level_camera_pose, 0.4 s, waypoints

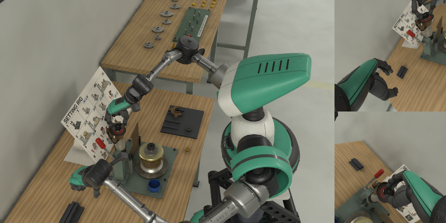R -187 1012 1028, 0 100 -2, -100 0 1, 20, tips 15 30 124, 24 64 125, 6 65 125, -10 41 58, -21 40 53. L -249 1009 719, 0 100 -1, 71 0 -70, 45, tips 15 -17 124, 23 -77 125, 6 -77 125, -10 -40 66, -21 -39 60. Base. Camera 1321, 1 67 74, 100 -1 0
R453753507500600498400500501020t500500500i500500500m500500500r500500500l500500500 L438752430500600499571500430045t500500500i500500500m500500500r500500500l500500500 B500500500

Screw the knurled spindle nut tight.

R453753507500600500434500576005t502513496i499493498m500492497r500500499l500501499 L438752430500600500571500430045
